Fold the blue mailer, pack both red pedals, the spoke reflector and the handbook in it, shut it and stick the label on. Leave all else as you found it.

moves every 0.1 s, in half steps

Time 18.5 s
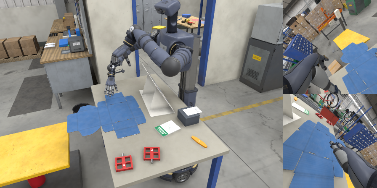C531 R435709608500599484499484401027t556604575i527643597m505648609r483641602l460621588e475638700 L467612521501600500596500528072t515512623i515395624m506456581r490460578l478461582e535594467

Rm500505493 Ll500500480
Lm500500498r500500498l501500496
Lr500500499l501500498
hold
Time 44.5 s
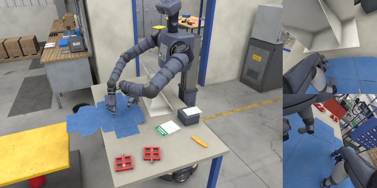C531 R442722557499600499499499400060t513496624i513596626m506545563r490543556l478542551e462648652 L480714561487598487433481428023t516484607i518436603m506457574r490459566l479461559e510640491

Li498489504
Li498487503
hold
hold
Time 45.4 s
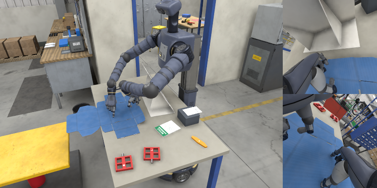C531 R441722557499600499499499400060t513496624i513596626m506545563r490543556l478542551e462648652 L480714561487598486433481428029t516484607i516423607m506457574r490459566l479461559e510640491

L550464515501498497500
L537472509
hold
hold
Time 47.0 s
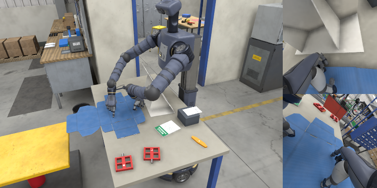C531 R442722557499600499499499400060t513496624i513596626m506545563r490543556l478542551e462648652 L488725564484597482435476428029t516484607i516423607m506457574r490459566l479461559e512645493

L472500490
L472492483
L470478465501500497500
L470470458502500496500
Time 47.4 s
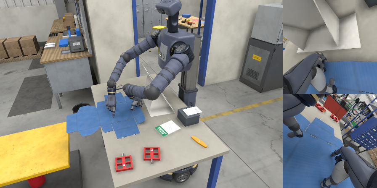C531 R442722557499600499499499400060t513496624i513596626m506545563r490543556l478542551e462648652 L485723562484597483434476428031t516484607i516420608m506456574r490459566l479461559e512643491

L473468463502500496500
L473470470502496496500
L470472472502492496500i500505499
L465476468502488496500
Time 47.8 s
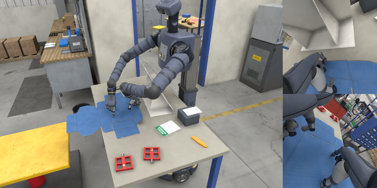C531 R442722557499600499499499400060t513496624i513596626m506545563r490543556l478542551e462648652 L480715555486598484436479426032t516484607i515418608m506457574r490459566l479461559e513640488

L462480467503484498500i501508498
L460484464503482498500i501509498
L457490464502480496500i502511497
L456498462502480496500i501513497
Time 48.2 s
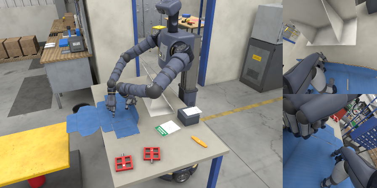C531 R442722557499600499499499400060t513496625i513596626m506545563r490543556l478542551e462648652 L474711550490598485446482418033t516484607i516414609m507457574r490459566l479461559e514638486

L457504459503480498500i501516496m499499501
L457512456503480498500i501519496e505494492
L457520456502480499500i501523495m499498502
L456528455500480500500i501526494
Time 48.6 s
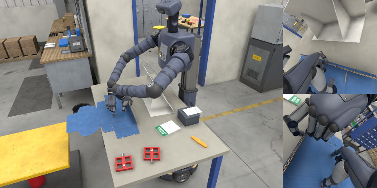C531 R442722557498600500499500400060t512496625i513597626m506545563r490543556l478542551e462648651 L468711546494599487458486411036t516484607i517409609m507458573r490459566l479461559e514637485

L460536457500480500500i501529493
L465532472501482502500
L475524483500486500500i500504500m500501499
L482518488500490500500i499499502
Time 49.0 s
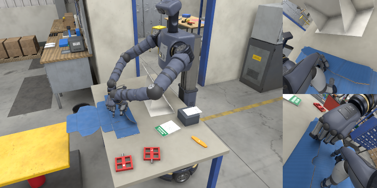C531 R442722557499600499499499400060t513496625i513596626m506545563r490543556l478542551e462648652 L463716540496599487468486406024t516484607i518435602m506456575r490459566l479461559e515639485

Li498497504
L486512490i497494505
Li497492506
Li496490507
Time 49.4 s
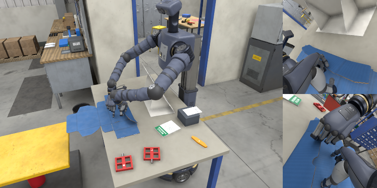C531 R442722557498600499499499400060t512496624i513596626m506545563r490543556l478542551e462648652 L463716540495599487471486405024t516484607i518433602m506457574r490459566l479461559e516639485

Li496488507
Li495486507
L491514497i495485507
L518500491502492496500i495485507
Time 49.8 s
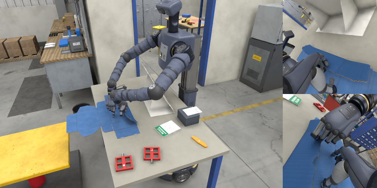C531 R442722557498600499499499400060t512496624i513596626m506545563r490543556l478542551e462648652 L463715539495599487471486405027t516484607i517428605m506457574r490459566l479461559e516639485

L554482484508482495500i495485506
L578472477509476496500i496490502
L584468471503474498500i498497500
L579468467501470497500i500504498e590462444
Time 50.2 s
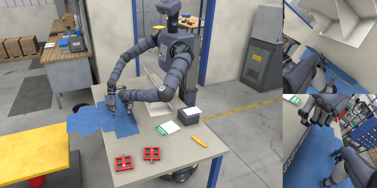C531 R441722557499600499499499400060t513496625i513596626m506545563r490543556l478542551e462648652 L478709536498600491486491401035t516484607i514412611m506457574r490459566l479461559e532636473

L567466468501466497500i501509497e590456451
L559478462503464498500i501509497
L556496454507466500500i501505498
L554512448510466501500
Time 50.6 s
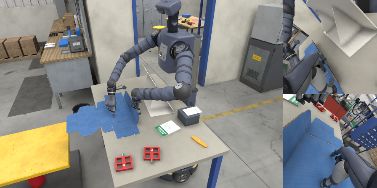C531 R441722557499600499499499400060t513496625i513596626m506545563r490543556l478542551e462647652 L493704528500600493512493401030t516484607i516421608m506457574r490459566l479461559e552628464

L553520446512466500500
L537532454509474499500
L515546464506482498500
L491560475504490499500
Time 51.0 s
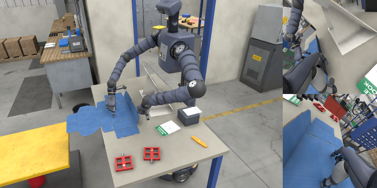C531 R442722557498600499499499400060t512496625i513596626m506545563r490543556l478542551e462647652 L503710519500600499532499405030t516484607i516422607m506457574r490459566l479461559e566624462

L472566483502496499500
L454542485
L442506481
L433486482e463504502
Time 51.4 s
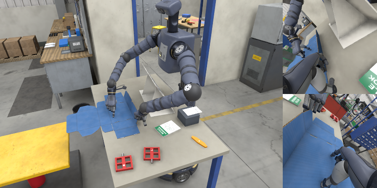C531 R442722557499600499499499400060t513496625i513596626m506545563r490543556l478542551e462647652 L496717516500600500533500406030t516484607i516422607m506457574r490459566l479461559e561629463

L427486488e457504504
L428490499
L432494513
L445496529
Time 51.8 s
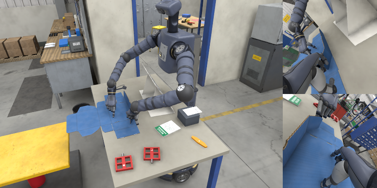C531 R442722557499600499499499400060t513496625i513596626m506545563r490543556l478542551e462648652 L483714516500600500533500406029t516484607i516423607m506457574r490459566l479461559e551631465

L456496543
L471498555
L484502560
L499508560
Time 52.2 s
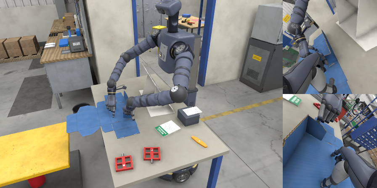C531 R442722557499600499499499400060t513496625i513596626m506545563r490543556l478542551e462648652 L478713527500600500533500406029t516484607i516423607m506457574r490459566l479461559e544634467

L511514557e486506507
L521520551e493506504
L525524541e499508503
L524526530502500499500i500499501e504510502
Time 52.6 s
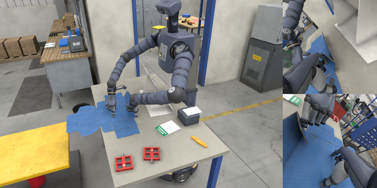C531 R442722557499600499499499400060t513496625i513596626m506545563r490543556l478542551e462647652 L483716539500600499533499406029t516484607i516422607m506457574r490459566l479461559e542635469

L519524518
L508516509
L498510501
hold
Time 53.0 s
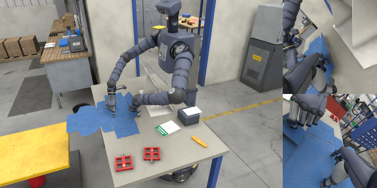C531 R441722557499600499499499400060t513496625i513596626m506545563r490543556l478542551e462647652 L486718542500600500534500406029t516484607i516422608m506457574r490459566l479461559e543637469

hold
L487480484
L485452474i500499500
L492432469
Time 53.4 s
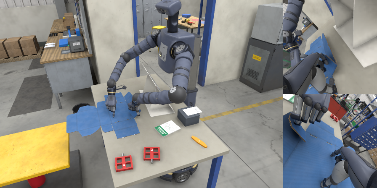C531 R441722557499600499499499400060t513496625i513596626m506545563r490543556l478542551e462647652 L486713539500600500534500406030t516484607i516422608m506457574r490459566l479461559e545634467

L501428468
L497446452502500499500
L487474432504500499500i500501500
L475504411507500500500
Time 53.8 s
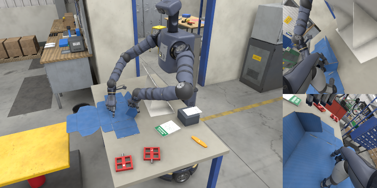C531 R442722557499600499499499400060t513496625i513596626m506545563r490543556l478542551e462647652 L486701530499600501534501406030t516484607i516421608m506457574r490459566l479461559e552627463

L467524398507500500500
L463534393508500502500
L463538395507500503500e497510502
L462544405506500501500
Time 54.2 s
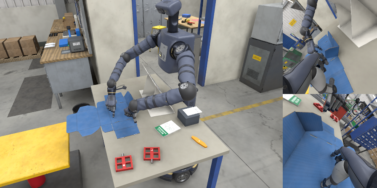C531 R442722557499600499499499400060t513496625i513596626m506545563r490543556l478542551e462648652 L481706509497600507533508406029t516484607i516422608m506457574r490459566l479461559e555628463

L459554419506500501500
L459576445
L460590469
L471574488
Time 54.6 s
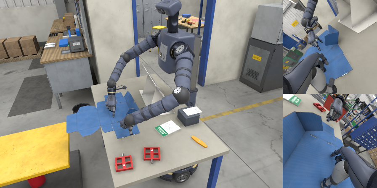C531 R442722557499600499499499400060t513496625i513596626m506545563r490543556l478542551e462648652 L473720497497599510533511406029t516484607i516422608m506457574r490459566l479461559e547637468

L483548497
L490530499
L493524500
L491518504
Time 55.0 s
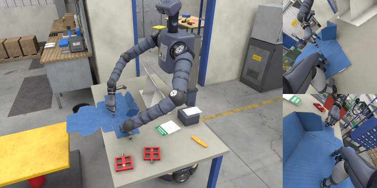C531 R442722557499600499499499400060t513496625i513596626m506545563r490543556l478542551e462648652 L472727497496599510533511406029t516484607i516422608m506457574r490459566l479461559e544641470

L490510507
L489510509e494498502
L489510509e494498502
L489510509e494500502
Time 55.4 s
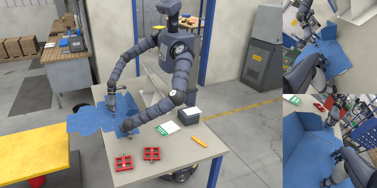C531 R442722557499600499499499400060t513496625i513596626m506545563r490543556l478542551e462648652 L471727498496600509534510406029t516484607i516422608m506457574r490459566l479461559e543641470

L493510507
L493506504
L492500503
L492496503t501499500
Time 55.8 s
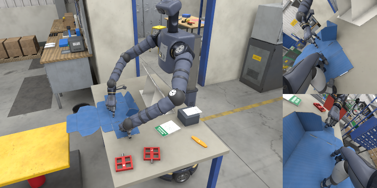C531 R442722557499600499499499400060t513496624i513596626m506545563r490543556l478542551e462648652 L471727499496600509533510406030t515485607i516422608m506457574r490459566l479461559e543640470

L492490503
L492486503
L492480505
L491476508t501498499
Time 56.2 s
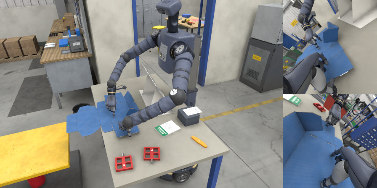C531 R442722557499600499499499400060t513496625i513596626m506545563r490543556l478542551e462648652 L471723499496600509533510406031t516485608i516422608m506457574r490459566l479461559e544638469

L489472512
L487470516
L487472520t501497498
L486474526
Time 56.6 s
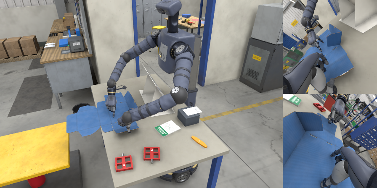C531 R442722557499600499499499400060t513496624i513596626m506545563r490543556l478542551e462648652 L470716501496600509533510406031t516485608i516422608m506457574r490459566l479461559e545635467

L486476526
L486482526
L487490520t500498499
L489498512
